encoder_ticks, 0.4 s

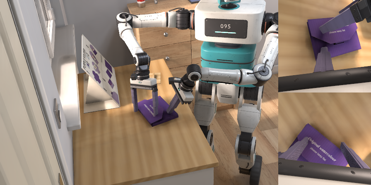R joints 103 68 -118 111 -98 59 59, 481 -318 33, 28 9 -96, -22 -96 -16, 111. L joints 63 -6 -68 71 -114 75 22, 452 -203 34, 1 -48 -88, -72 -61 33, 0. Torso joints 356. Base. Camera 1782 284 1064, -76 -36 -54, -37 92 -10
3223,2817,710,3307,930,2715,2721,111,2763,1977,1274,2857,749,2906,2297,0,356,0,0,2048

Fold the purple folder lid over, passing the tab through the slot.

3212,2813,707,3304,924,2704,2726,110,2758,1975,1268,2846,744,2904,2293,0,355,0,0,2048
